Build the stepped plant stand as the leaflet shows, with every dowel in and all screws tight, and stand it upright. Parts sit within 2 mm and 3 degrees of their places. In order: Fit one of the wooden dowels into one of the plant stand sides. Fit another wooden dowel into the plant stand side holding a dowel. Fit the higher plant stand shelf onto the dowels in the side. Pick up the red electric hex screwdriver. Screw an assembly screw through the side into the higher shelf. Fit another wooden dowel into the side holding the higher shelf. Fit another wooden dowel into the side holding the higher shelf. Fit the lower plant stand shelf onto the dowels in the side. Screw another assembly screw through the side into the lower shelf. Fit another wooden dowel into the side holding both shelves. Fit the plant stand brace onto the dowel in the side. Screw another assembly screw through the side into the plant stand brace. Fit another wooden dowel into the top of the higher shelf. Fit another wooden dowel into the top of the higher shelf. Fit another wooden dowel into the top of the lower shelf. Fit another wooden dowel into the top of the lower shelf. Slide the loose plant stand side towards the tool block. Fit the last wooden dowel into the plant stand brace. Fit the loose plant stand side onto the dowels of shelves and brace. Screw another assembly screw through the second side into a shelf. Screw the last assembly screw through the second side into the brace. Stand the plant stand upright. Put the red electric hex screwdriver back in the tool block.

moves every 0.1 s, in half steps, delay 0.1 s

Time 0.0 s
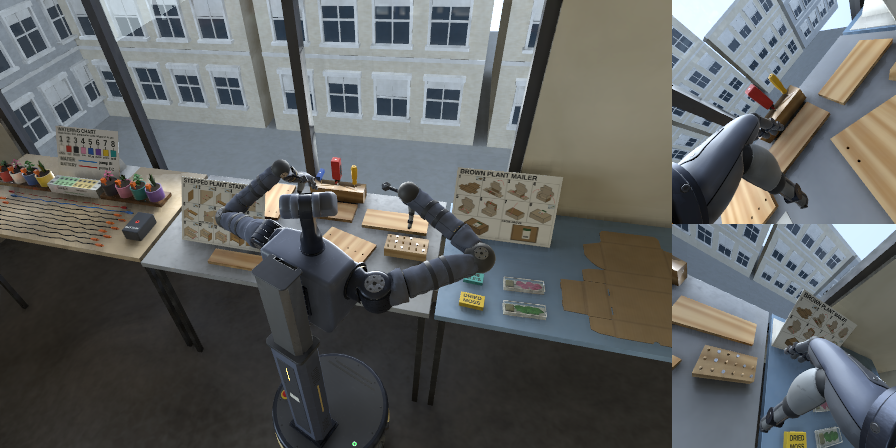C542 R553783565500600500560500580096t515488623i521606624m504606625r487607622l472604602e589757484 L443797626500600500440500420096t515512623i521394624m504394625r487393622l472396602e364794591

hold
Rm500498500
Ri498500500m500481499r500489501l500498501
Ri496500500m500456485r500458494l502476507
Ri495500500m502444462r502436467l506446496
Ri496500500m502457456r503447447l507438468
Rm502480467r502475452l504460454
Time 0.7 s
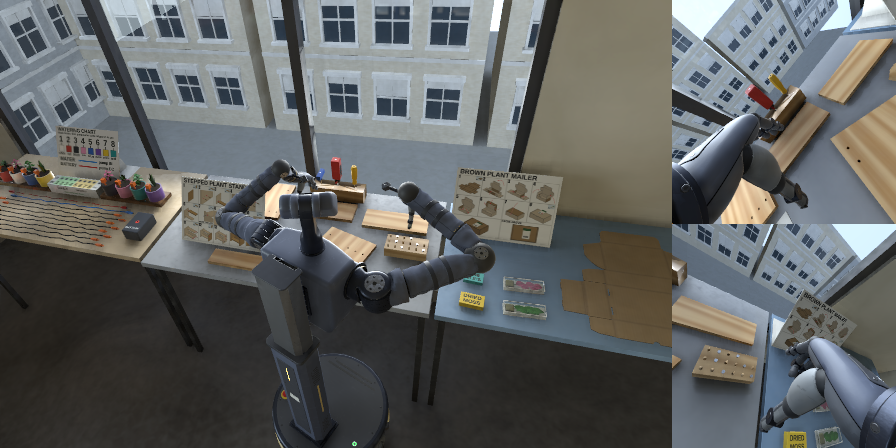C542 R553783565500600500560500580077t515488623i517605624m505554601r488552605l475565607e589757484 L443797626500600500440500420096t515512623i521394624m504394625r487393622l472396602e364794591

Rl502486464
Rm500498493
Rt500501500i500497501m500500495r500500497l501501493
R492520508500492502500t500509501i500486501
R480550520498482502500t500512501i500484499r500500499
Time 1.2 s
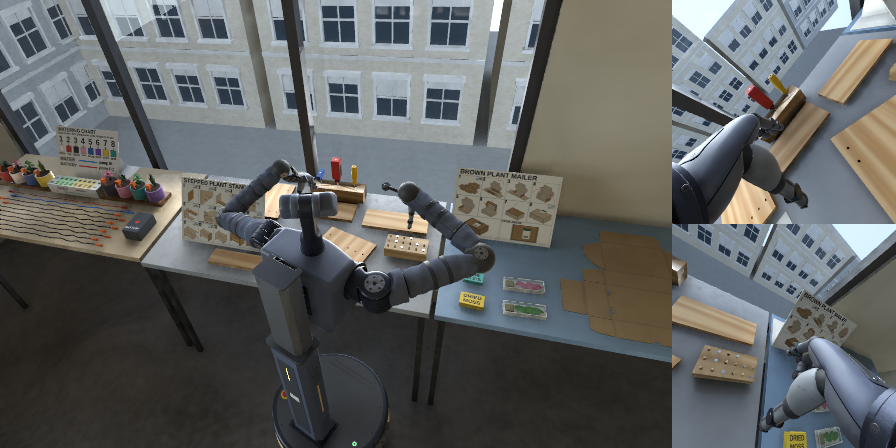C542 R553785565500600500558500581067t515490623i515601625m506543574r490540566l479539560e589758484 L443797626500600500440500420096t515512623i521394624m504394625r487393622l472396602e364794591

R470574530498474502500t500514500i500486496
R462586536500470504500t500512494i500488485
R456592538500472504500t500513487i501488484
R454592538500476502500t501512484i501490488
R454590540502480500500t501511487i501490495
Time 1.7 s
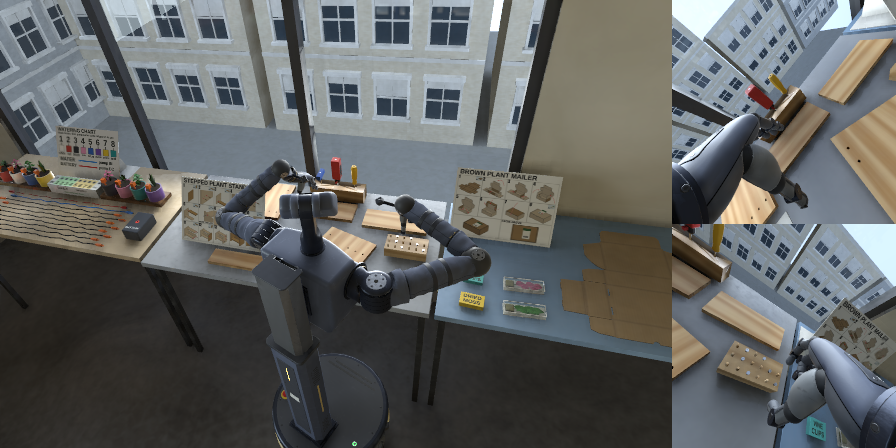C542 R542807575498600498536503593033t516512613i516577609m506544574r490540566l479539559e588770492 L443797626500600500440500420096t515512623i521394624m504394625r487393622l472396602e364794591

R456592540502486500500t501513493i501490499
R456592540502490498500i501489500
R456590540502494498500t501511499i501495500
R460582538502496498500t501507500i501496500
R468570532504498498500t501505500i500498500
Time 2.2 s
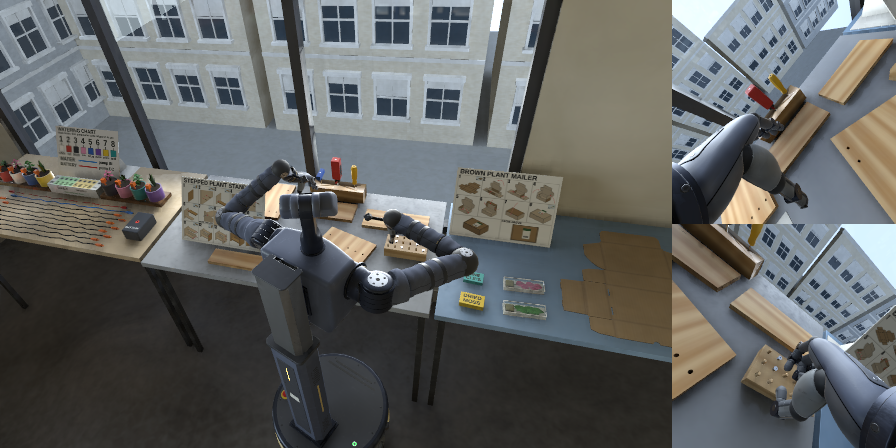C542 R531831586499600499528501596012t517528606i518566608m506543574r490540566l479539559e582782504 L443797627500600500440500420096t515512623i521394624m504394625r487393622l472396602e364794591

R480544520t500501498i502490496m500500499r500500499l500500499
R492518508t500498500i500499500m500500501r500500501l500499500
Rt500502499i501495498m501500500r501500500
Rt501514495i501490495m500500498r500501498l501500498
Rt500502501i499503501m500501500r500501500l501500500
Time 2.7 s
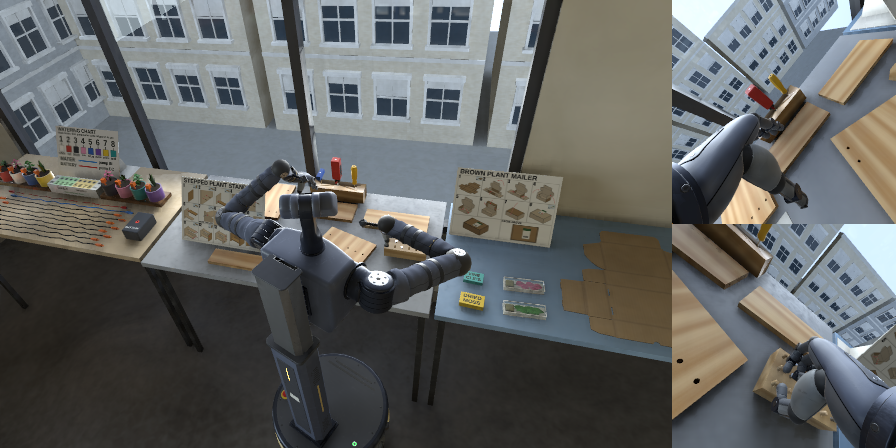C542 R528837588500600500527500596003t518532605i519558605m507543573r490540565l479539559e579786507 L443797626500600500440500420096t515512623i521394624m504394625r487393622l472396602e364794591

Rm500500501r500500501
Rm500500502
R500510498t500496501l500500501
R500524498
R500530498
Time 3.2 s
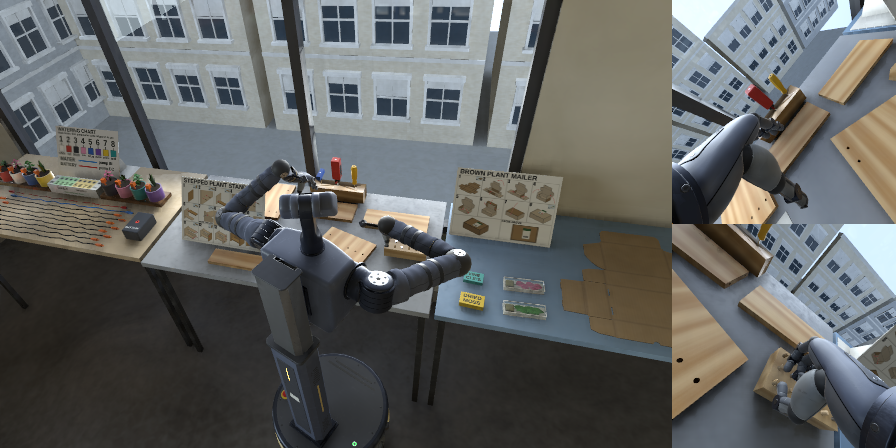C542 R528840588500600500528500596008t518530606i518564608m506543574r490540566l479539560e579787506 L443797626500600500440500420096t515512623i521394624m504394625r487393622l472396602e364794591

R500528500
R500518500
R500510498
R502510498
hold
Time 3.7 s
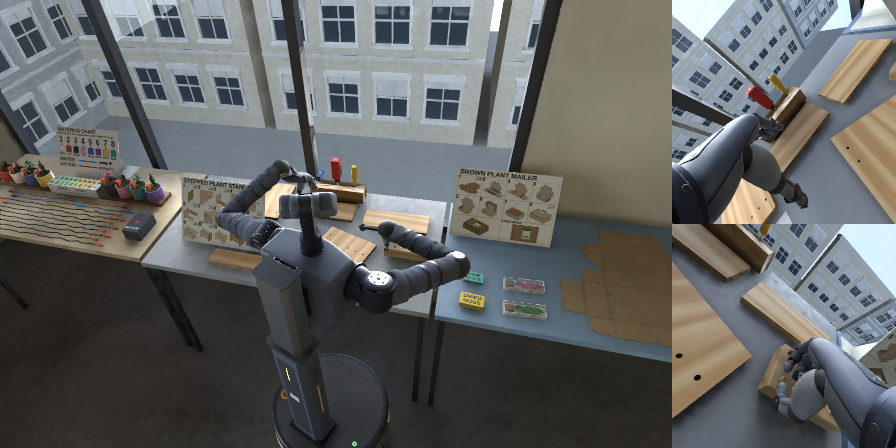C542 R528843588500600501527499596008t518530606i518563607m506543574r490540566l479539560e579789506 L443797626500600500440500420096t515512623i521394624m504394625r487393622l472396602e364794591

hold
Rt500503500i500499502
Rt500505500i500497502
R500510498496500500500i500497501
R500510498i500496501
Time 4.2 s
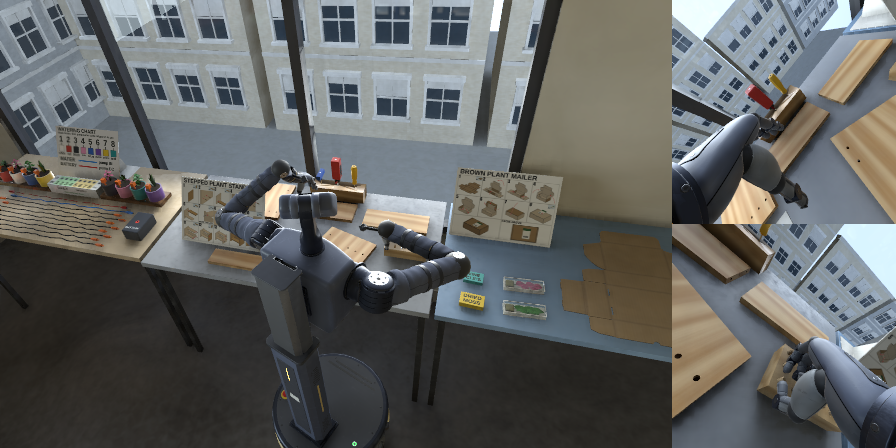C542 R528843588500600502527498596003t518534606i518560607m506543574r490540566l479539560e579789506 L443797626500600500440500420096t515512623i521394624m504394625r487393622l472396602e364794591

Rt500502500i501496501
Rt500502500
Rt500502500i501495500
Rt500502500i500495500
Rt500503500
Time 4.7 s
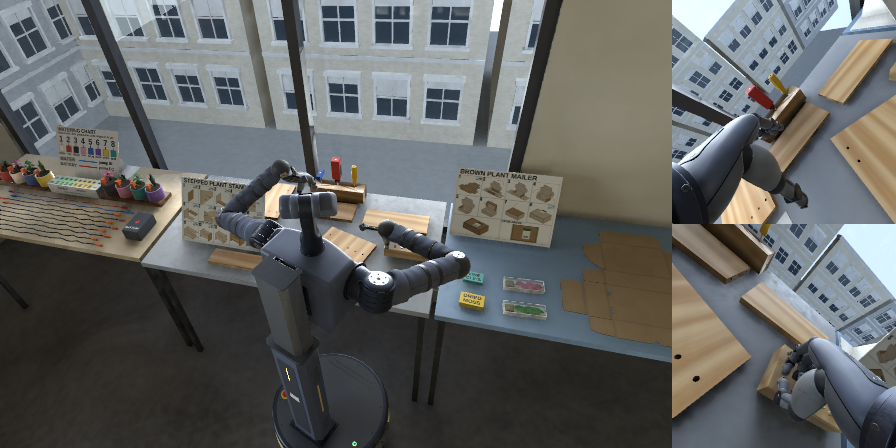C542 R528842589500600502527498596000t518537607i519555608m506543574r490540566l479539560e579789506 L443797626500600500440500420096t515512623i521394624m504394625r487393622l472396602e364794591

Ri500496500
Rt500499499i500499500
Rt501502497i501497498m500500498r500500498l500501498
Rm500500497r500500497l501500497
Rt500504498i500496499m500500497
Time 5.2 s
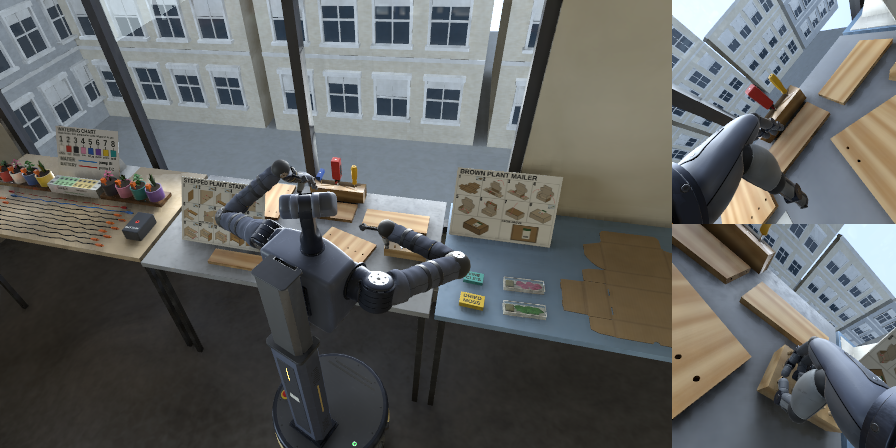C542 R528842589500600501527499596000t518537605i519554607m506543573r490540565l479539558e579789506 L443797626500600500440500420096t515512623i521394624m504394625r487393622l472396602e364794591

Ri500497499m500500497r500500497l501500497
Rm500500497r500500497
Rm500500497l500500498
Rt501503499m500500497r500500497l500500498
hold
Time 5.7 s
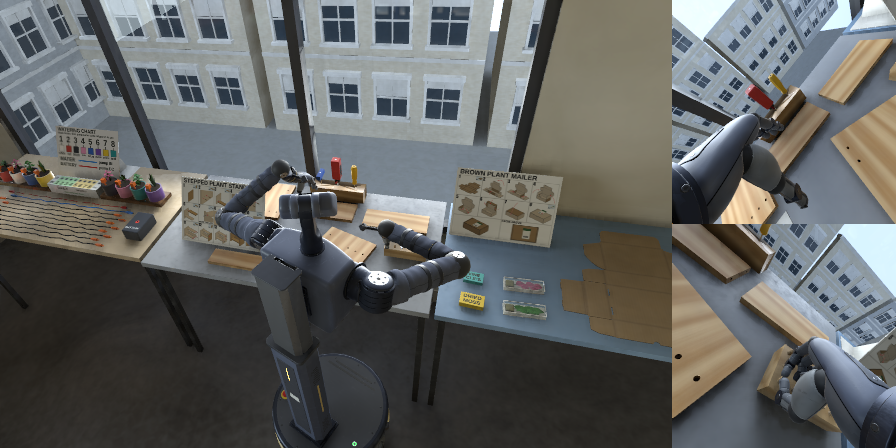C542 R528842588500600501527499596000t517537605i519553607m507543568r491540561l479539555e579789506 L443797626500600500440500420096t515512623i521394624m504394625r487393622l472396602e364794591

Rm500500497r500500497l500501498
hold
hold
R502502498m500501498r499501499l500501499
R502486498
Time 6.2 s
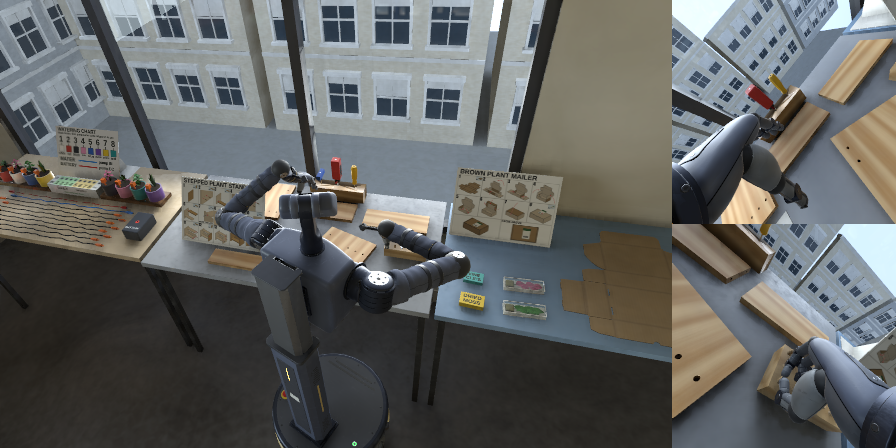C542 R528842588500600501527499596000t517537606i519553607m507544565r491540558l479540553e579789506 L443797626500600500440500420096t515512623i521394624m504394625r487393622l472396602e364794591

R502464498
R500444500t501504499i501496499r500502499l500501499
R480442504500494500500t501503499i501497499
R452450510500484500500t501502499i500498499m500500501r500501500l500500501
R426470516500474500500m500500502r500500502
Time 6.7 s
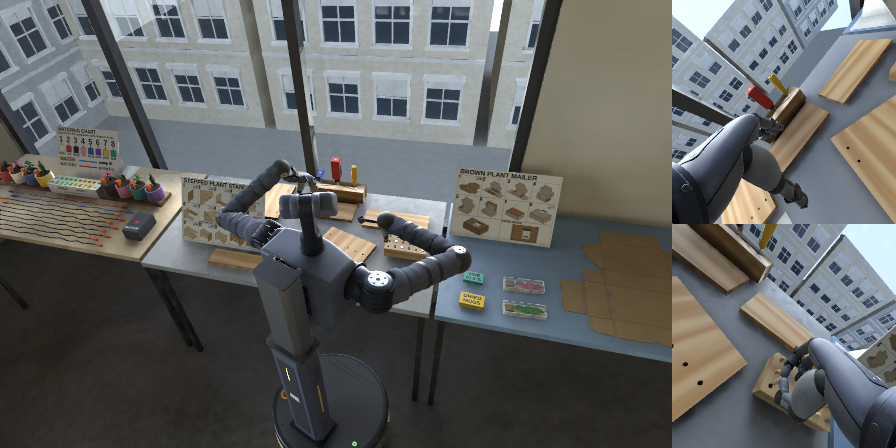C542 R525831589500600500524500597000t518537606i519553608m507545564r490542557l478542551e579783508 L443797626500600500440500420096t515512623i521394624m504394625r487393622l472396602e364794591

R410494518500470500500m500499503r500499503l501499502
R402518516500468500500l501499502
R404532516500466500500
R408540514500468502500
R412546514500468502500
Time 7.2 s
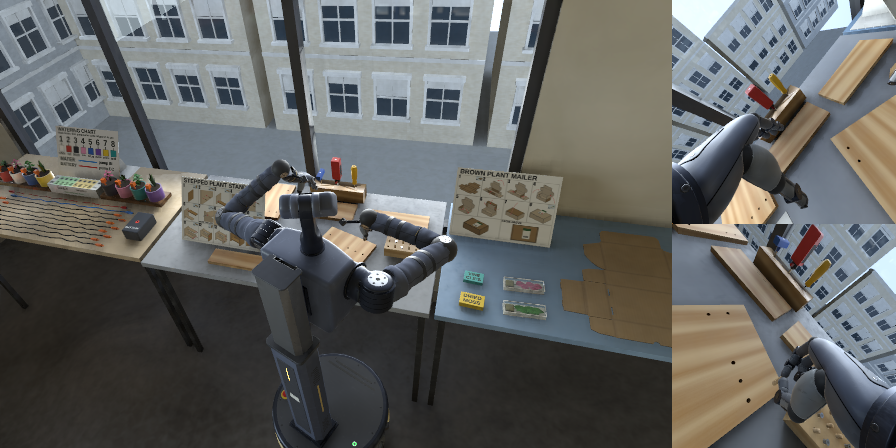C542 R501834593500600500495500600000t518537606i519553607m507543567r490541560l479540554e570783521 L443797626500600500440500420096t515512623i521394624m504394625r487393622l472396602e363794591

R422546512502472500500m500500501
R438542510502478500500t500503499i500497499
R460526506502486502500m500501499r500501499l500500499
R484512502500494502500
Rt500502499i500498498m500501500
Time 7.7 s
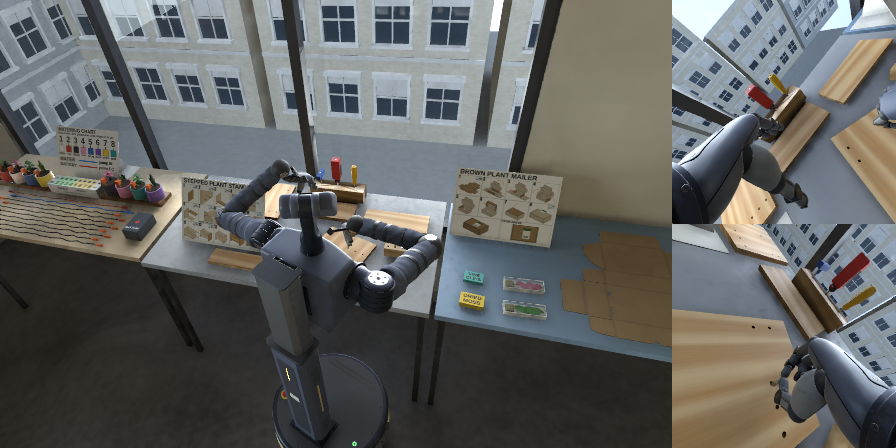C542 R484844596500600500475500597000t518537606i519553608m507544566r490542559l479540554e560789529 L443797627500600500440500420096t515512623i521394624m504394625r487393622l472396602e364794591

Rm500500501l500500501
Rr500499501
Ri500498499m500500501
hold
R502502500502500502500t501506497i501495498m500500501
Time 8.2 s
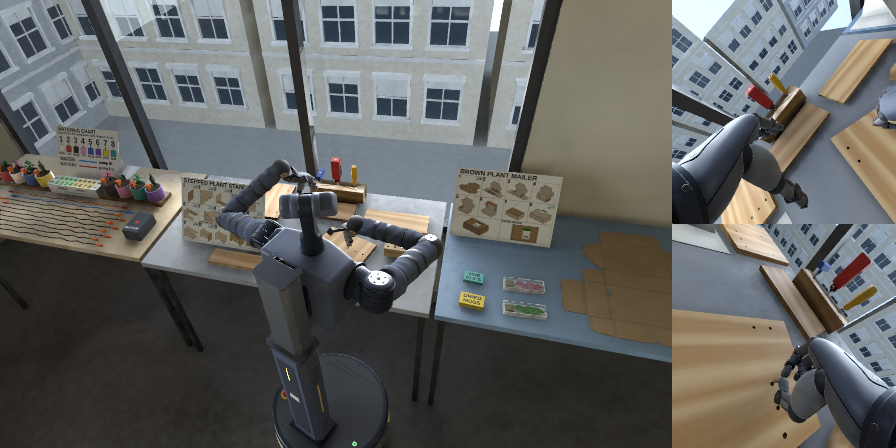C542 R485844596500600500475500597000t518537606i519553607m507544567r490541560l478540554e560789529 L443797627500600500440500420096t515512623i521394624m504394625r487393622l472396602e364794591

R502506500502500506500t501511494i502490494
R504508498502500510500t502515491i503487491m500500498r500501498l500501498
R504508498502500510500m500500497
R502510500504500508500t502515491i502489494r500501497
R502510500502500506500t502516490i503486491m500500497l500501498
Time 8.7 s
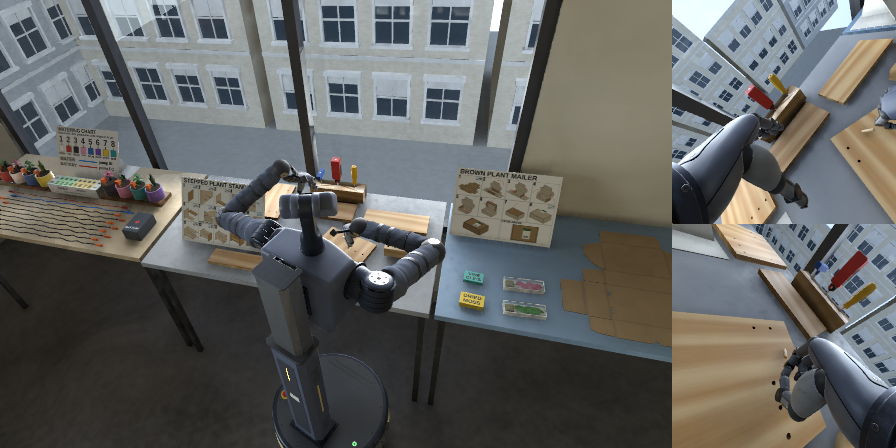C542 R485846596493600502476496597000t518540605i520550606m507544565r490542558l478541553e562793526 L443797626500600500440500420096t515512623i521394624m504394625r487393622l472396602e364794591

R500510500500500506500t503520486i504483487m500501498r499501498
Rt504523483i505480484
Rt504524482i505480483
Ri505479483
R500490500i505480483
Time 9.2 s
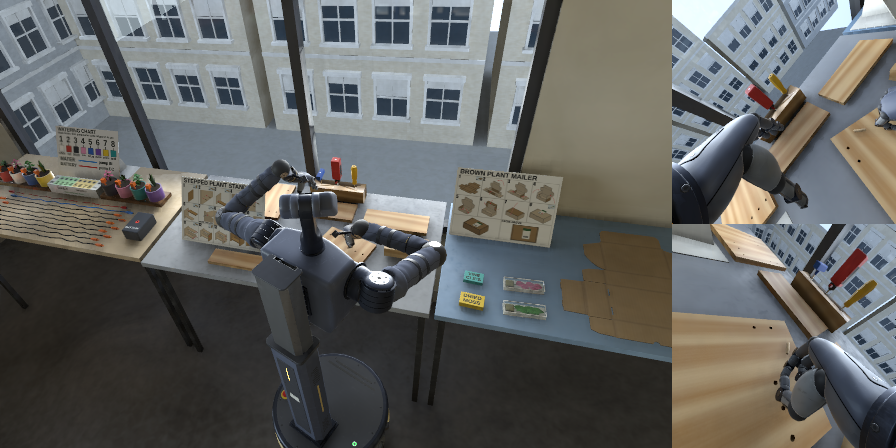C542 R485847596490599502476495597000t518541606i520550607m507545563r490543556l478542551e563794525 L443797626500600500440500420096t515512623i521394624m504394625r487393622l472396602e364794591

R500468500t503519485i504483486m500501497r500501498l500501498
R500458500t502513490i503489491
R500474498t501509493i502492494r500501498
Rt501505496i502496497m500501498r500501498l500501498
R500500500t500500499i501501500m500501498r500501498
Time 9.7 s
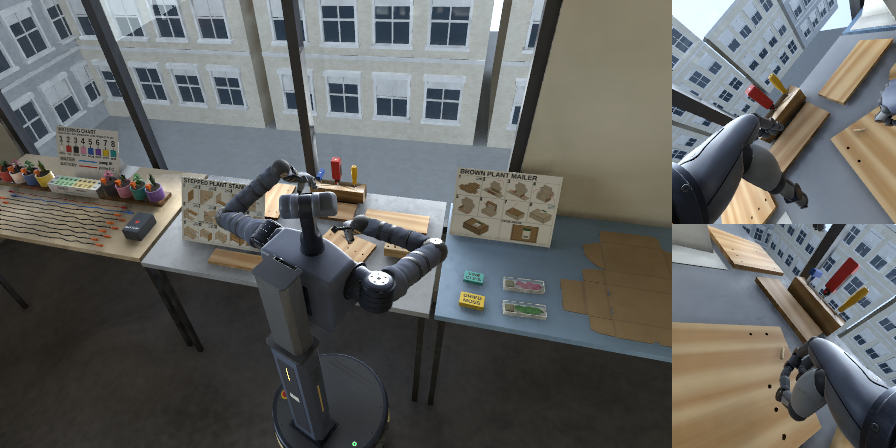C542 R485841596490599502476495597000t518541605i520550606m507546560r490544554l477543549e563790525 L443797626500600500440500420096t515512623i521394624m504394625r487393622l472396602e364794591

Rt500498500i500503501m500499501r500500501l501499501
R500492500m500498504r500499503l501498503 L508494496
R500472500500502500500t500499499m500498506r500498505l502497505 L528482490
R500456500t501510494i501492495m500499506r500498505l501498504 L544470486e538480540
R500450498t504521485i504481485r500499503l501499503 L552466484
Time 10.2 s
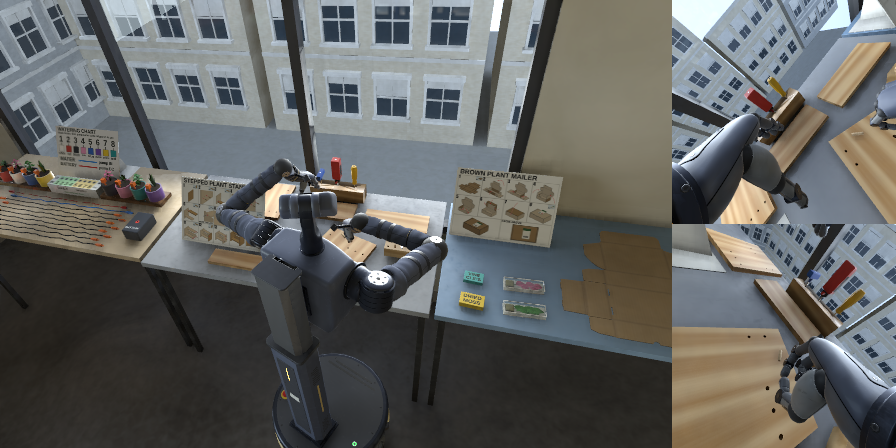C542 R485835596490599502477495597000t517540604i520552606m507544565r490542558l479541553e564787526 L448794625500600500440500420096t515512623i521394624m504394625r487393622l472396602e367790595

R500450500500498500500t505527478i506476477m499500500r500501500l500501500 L556466482e570496552
R502464500t505522483i506481483m500500497r500501497l500501498 L540474488e544488534
Rt504518487i505484487
R498496500t503513490i504487490m500500497r500501498l500501498
R498500500t502509493i503491493m500501497r500501498l500501498
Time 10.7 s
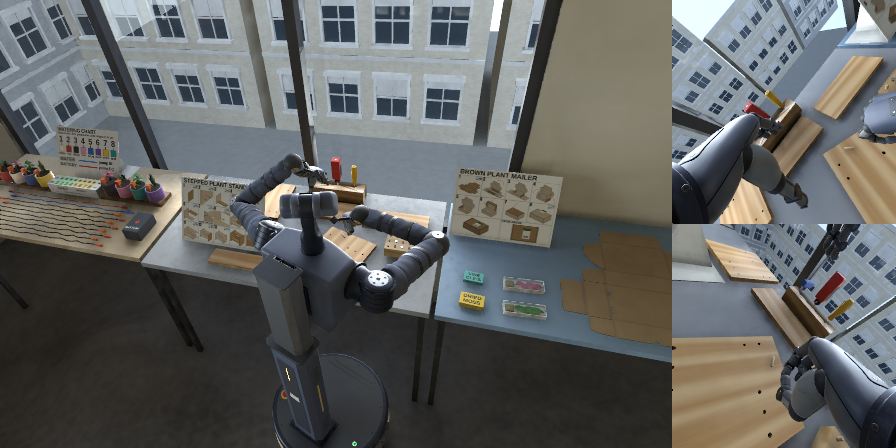C542 R485828596490599502476495597000t517542604i519551606m507544563r490543557l478542551e564783527 L456789622500600500440500420096t515512623i521394624m504394625r487393622l472396602e377789603

Rt501504496i502496496r500501498 L500500500
Rt500499499i501500499m500501497r500501498l500501498 B494500506
Rt500496501i501503501m500501499 B481500520
R494498496i499503502m500500503r500499501l501499502 B465499537
Rt500499501i500501501m500499505r500498503l501498504 L486494490 B453498551
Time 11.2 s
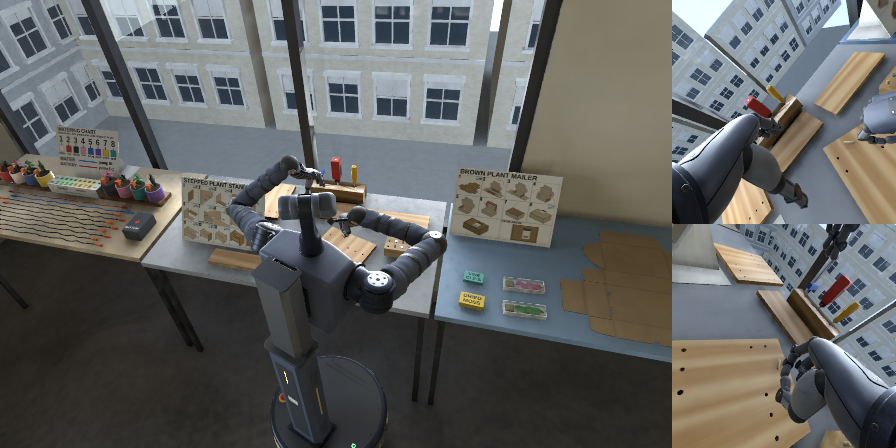C542 R476829592489599501471496595000t517538604i521553607m507546560r490544555l478543549e557783526 L446790617499600499445499417096t515512623i521394624m504394625r487393622l472396602e366789592

Rt500495502i499504502m500498509r500497507l501497507 B448497556
Rt500500502i499500501m500498512r500498510l501497509 B449497554
B456498545
Rt500501501i499498500 B469499530
Rt500503500i500498500 B486500513
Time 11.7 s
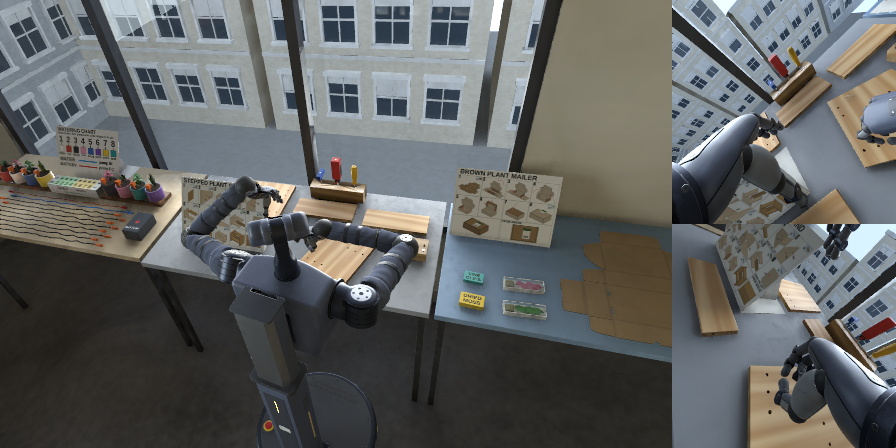C542 R442828572490600500454495589000t517537606i519554608m507543574r490541566l479539560e536783524 L408789591500600500461500408096t515512623i521394624m504394625r487393622l472396602e336789554

R505502505t500503500 L506504508
R506504508t500504500 L508504510
Rt500503500i500499500
Rt501509494i501491494m500500498r500500499l500501499
Rt503519485i504481484m500500497r500500497l500500497
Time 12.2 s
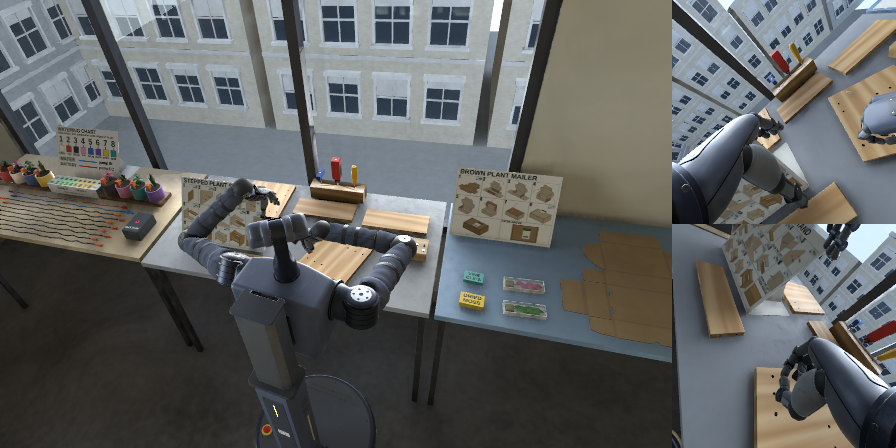C542 R442828572490599500454495589000t517541606i520552608m507543574r490541566l479539560e535783523 L408789591500600500461500408096t515512623i521394624m504394625r487393622l472396602e336789553

Rt505524480i505477479m500500497l501500497
Rt504519486i501482486m500500497r500500497l501500497
Rt504514489i503486489m500500497r500500497l501501497
Rt504510492i503489492m500500497
R500498500500502500500t503507494i502492494
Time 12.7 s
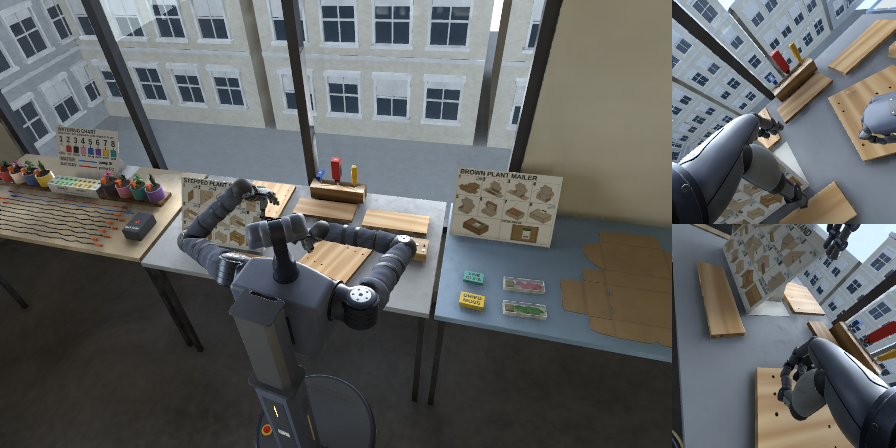C542 R442828572490599500454495588000t515542605i519551607m507543570r490541561l479540555e535783524 L408789591500600500461500408096t515512623i521394624m504394625r487393622l472396602e336789553

R510500511498510501500t503503496i502497496
R521500526495522503500t502493501i500508500m500500502r500500502l500500502
R525498531495532503500t502486502i499517502m500499504r500498503
R524496528495536503500t500485503i497516503m499500506r500498503
R521494526495538503500t500490501r500500502l500500502
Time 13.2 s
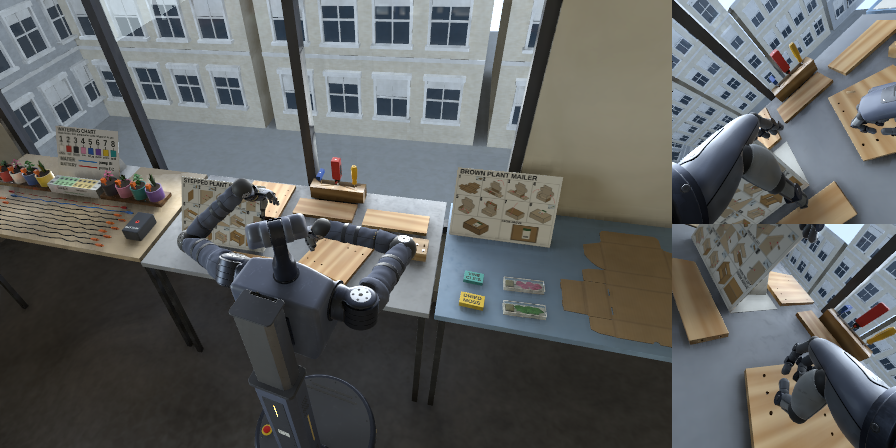C542 R447828578487599499474498596008t517530606i519564608m507542572r491539563l479540557e535783524 L408789591500600500461500408096t515512623i521394624m504394625r487393622l472396602e336789553

R516494520497538503500t500497500i499503500r500500502
R514494520499538504500i499500500m500501500l500500502
R514496518499536504500t500501500i500499499r500500502
R513496515500536502500r499501501
R511498513501538502500i500498499l500499501
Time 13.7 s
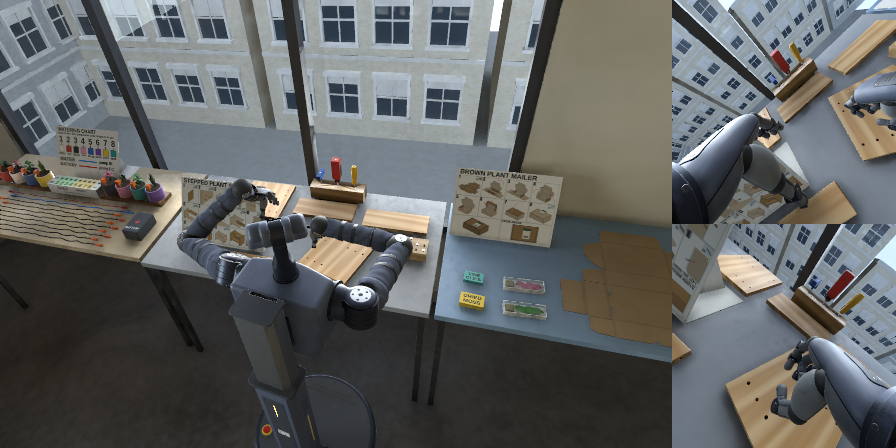C542 R451826583484599502509499600013t517528606i518567608m506544574r490539566l479540559e531783526 L408789591500600500461500408096t515512623i521394624m504394625r487393622l472396602e336789553

R513500513503538505500t500501500
R517504516505538505500i500499500
R518508519505536505500
R522512520505536505500
R525514523504536507500e490522500
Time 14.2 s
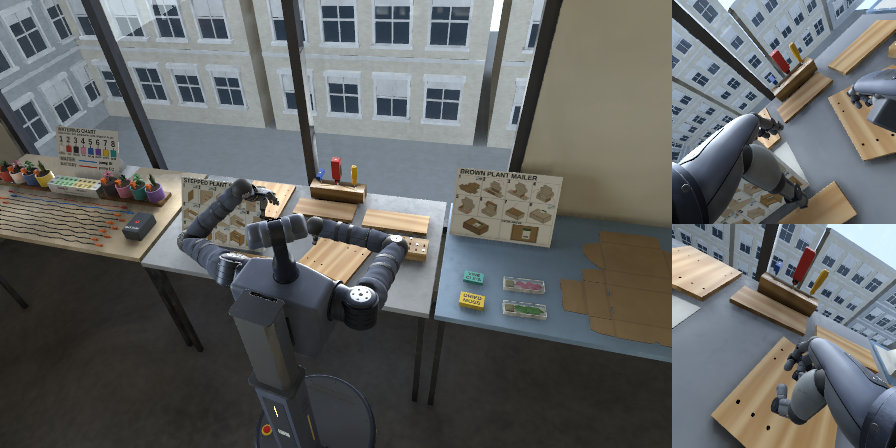C542 R454827588481598511539497592011t517528606i518566608m506544574r490540566l479539560e529785527 L408789591500600500461500408096t515512623i521394624m504394625r487393622l472396602e336789553

R529518526506536508500i500499500
R534522531506536508500
R537526536506536508500
R542532539508536508500e494508501
R547538542508536508500e498504500
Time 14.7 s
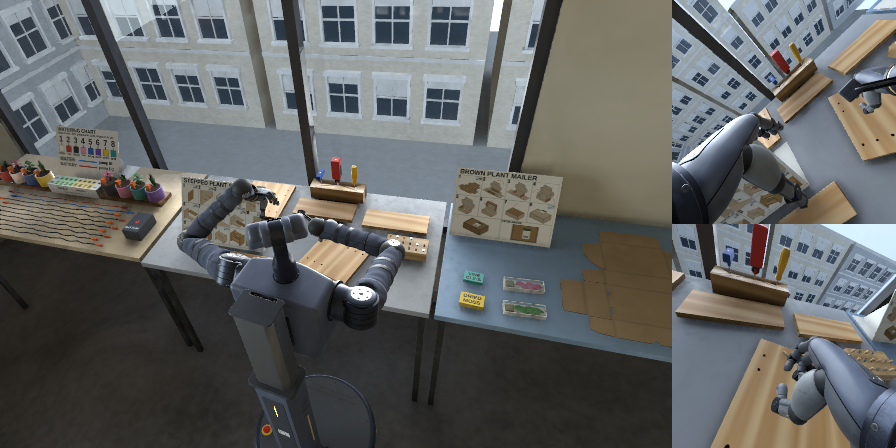C542 R464834598479595525570497571011t517529606i518565608m506544574r490540566l479539560e526791526 L408789591500600500461500408096t515512623i521394624m504394625r487393622l472396602e336789553

R556540551510536511500e496510499
R559544553510534511500e493502502
R556542551508530510500e493500502
R547534542506524508500
R527522523503514505500
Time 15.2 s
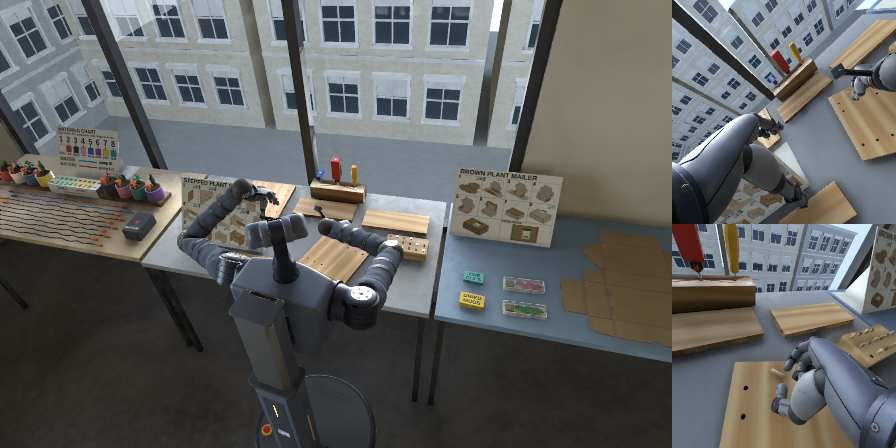C542 R479845612480591537588500548011t517529606i518565608m506544574r490540566l479539560e524792526 L408789591500600500461500408096t515512623i521394624m504394625r487393622l472396602e335789553

R508506508502506500500
hold
hold
hold
R506512501500502500500
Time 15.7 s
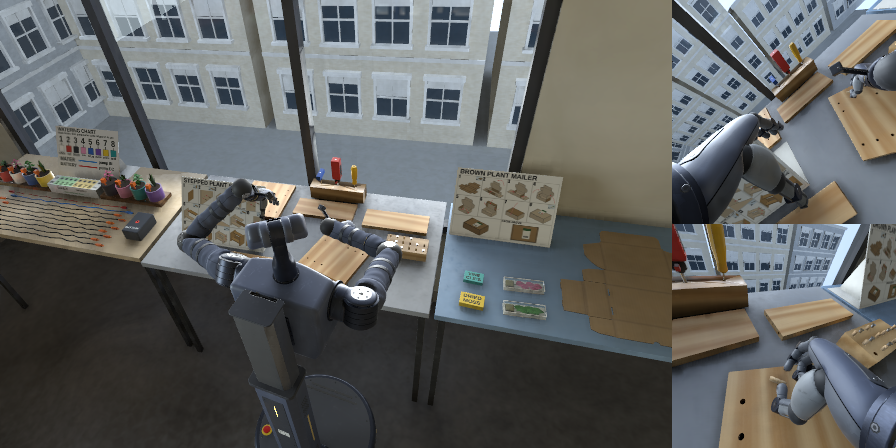C542 R480846613481590539589500545011t517529606i518565608m506544574r490540566l479539560e524793527 L408789591500600500461500408096t515512623i521394624m504394625r487393622l472396602e336789553

R507524504500504500500
R506526501500504500500
R502520500
R502512500
R500504500
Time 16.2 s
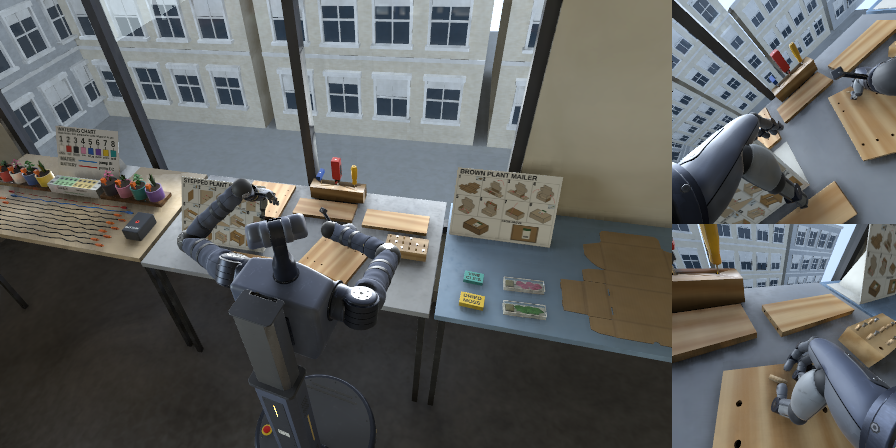C542 R481851613482590539590500543011t517529606i518565608m506544574r490540566l479539560e522795526 L408789591500600500461500408096t515512623i521394624m504394625r487393622l472396602e336789553

hold
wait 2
R500502500
hold
R500504498
hold
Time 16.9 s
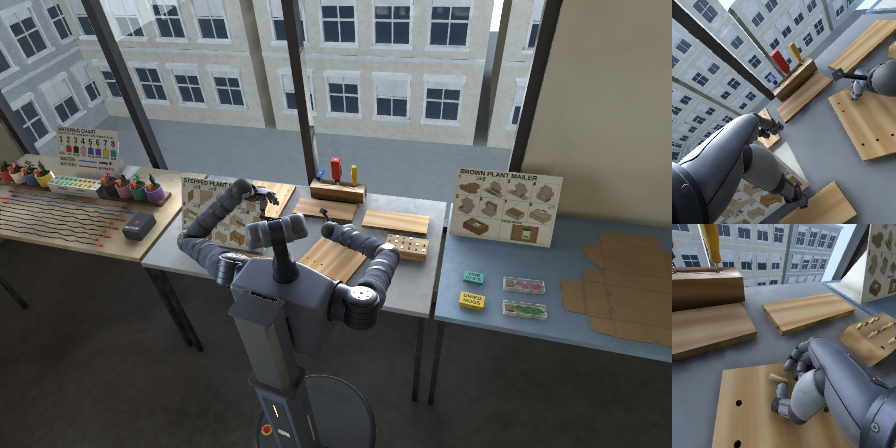C542 R481852613482590539590500543011t517529606i518565608m506544574r490540566l479539560e522796526 L408789591500600500461500408096t515512623i521394624m504394625r487393622l472396602e336789553

R500504500
R500502500t501501500
hold
Rt500501501
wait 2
Rt500504500i500495500
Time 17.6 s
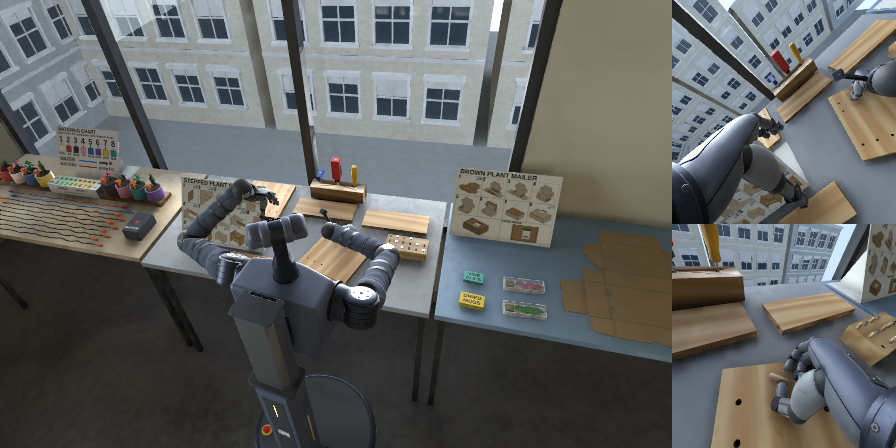C542 R481852613482590539590500543009t518530606i518565608m506544574r490540566l479539560e522796526 L408789591500600500461500408096t515512623i521394624m504394625r487393622l472396602e336789553

hold
hold
Rt500502500i501495500
Rt499502500
Ri500495500
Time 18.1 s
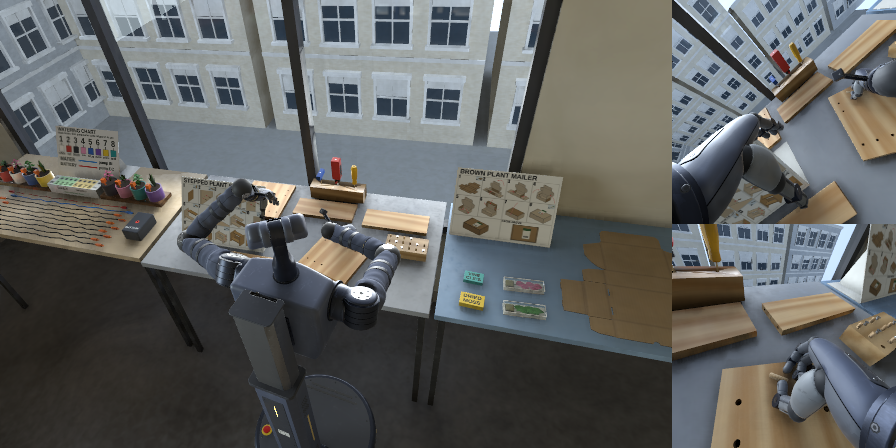C542 R481852613482590539590500543002t518534606i518559608m506544574r490540566l479539560e522796526 L408789591500600500461500408096t515512623i521394624m504394625r487393622l472396602e336789553

Rt499502500i500495500
Rt499503500i500495500
Rt500503500i501495500
Rt500499500i500499500
Rt500501498i500498498m500500499r500500498l500500499
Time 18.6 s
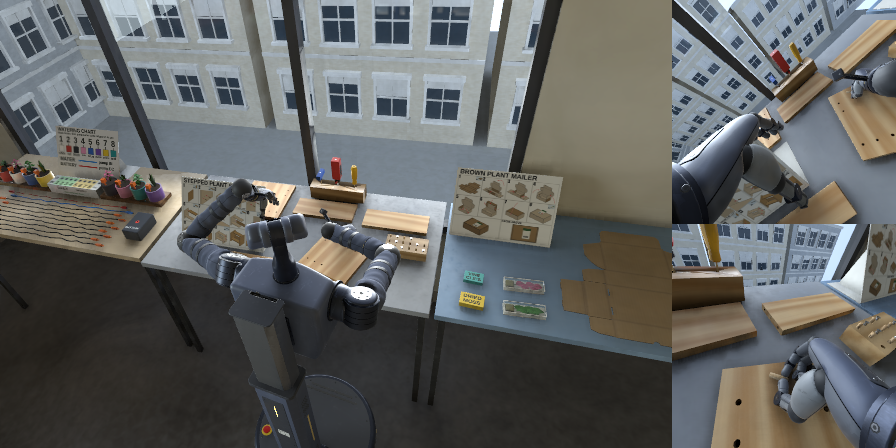C542 R481852613482590539590500543000t518536607i519554608m506544574r490540566l479539560e522796526 L408789591500600500461500408096t515512623i521394624m504394625r487393622l472396602e336789553

Rt500502498i500497498m500500497r500500497l501500497
Rt501504498i501496498
Rt500503499i500497499m500500497r500500497
Rt500504499m500500497r500500497l501500497
Rt500503499i500498499m500500497
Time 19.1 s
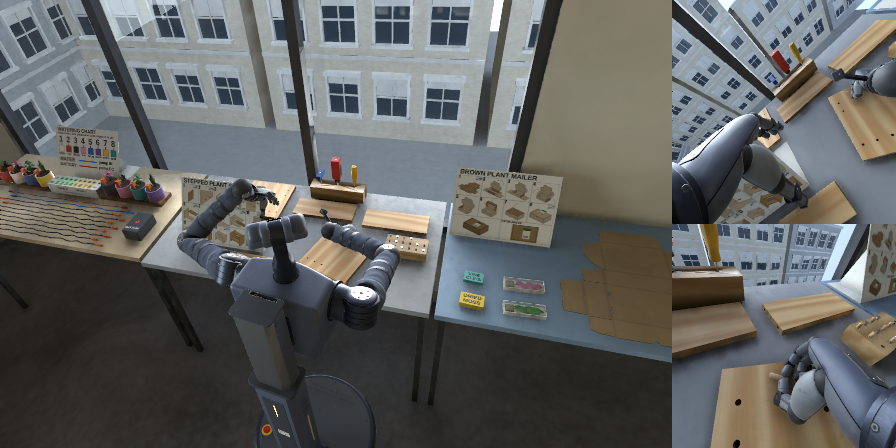C542 R481852613482590539590500543000t518536606i519553607m506544571r490540563l479539557e522796526 L408789591500600500461500408096t515512623i521394624m504394625r487393622l472396602e336789553

R500502500m500500497r500501498l500501498
Rm500500497
Rt500504499i500497499r500501498l500501499
Rm500500498r500501498l500501499
Rl500501498
Ri501496498m500501499
Rr500501499
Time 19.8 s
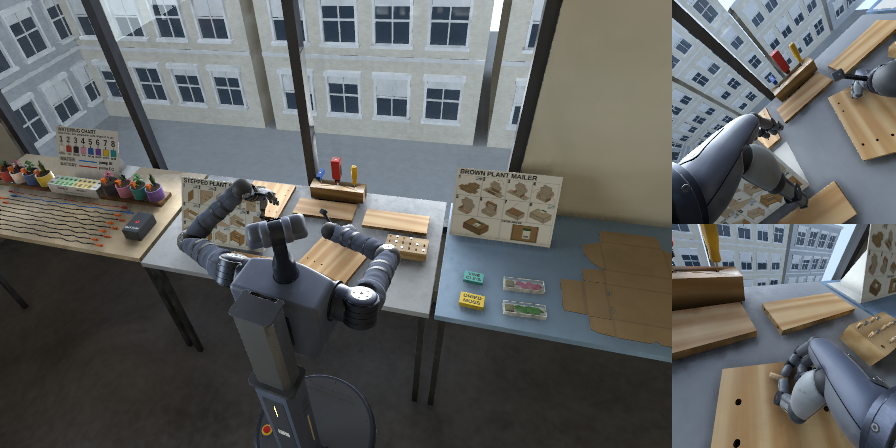C542 R481852613482590539590500543000t518536606i519554608m506544565r490541558l478541553e522796526 L408789591500600500461500408096t515512623i521394624m504394625r487393622l472396602e336789553

R500498500
R500490500
R500482502i500497498
R500480500t500502499i500498499m500499501l500500501
R500480500m500499502r500500501
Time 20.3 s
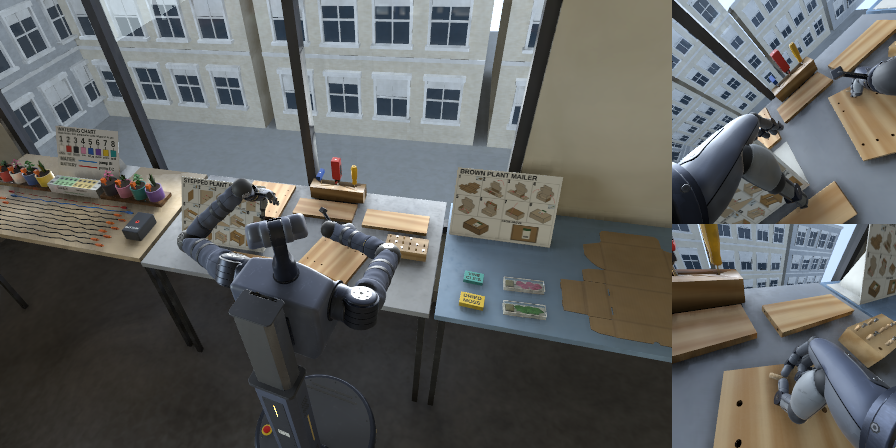C542 R481849613482590539590500543000t518536606i519554608m506545565r490542558l478541552e523794526 L408789591500600500461500408096t515512623i521394624m504394625r487393622l472396602e336789553

R502480500r500500502l500499502
R502480500m500500502
R500482500
R500482500
R500480500
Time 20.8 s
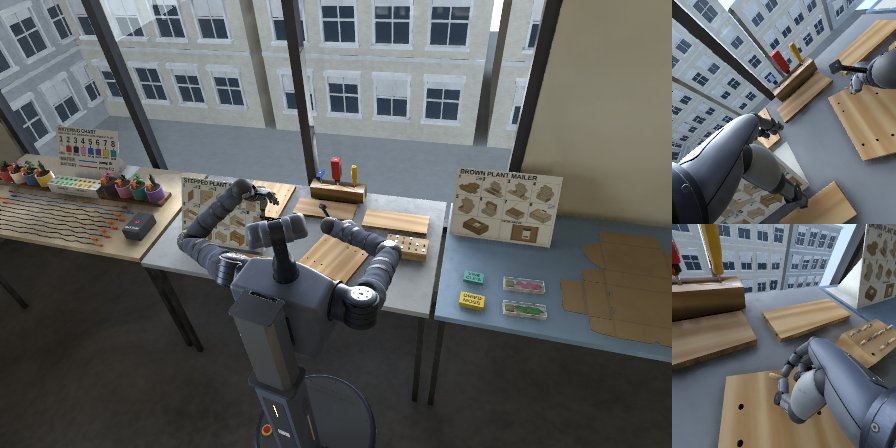C542 R481844613482590539590500543000t518536606i519554608m506544567r490542560l478540554e524792527 L408789591500600500461500408096t515512623i521394624m504394625r487393622l472396602e336789553

R502480500
R500482500
R500486500
hold
hold
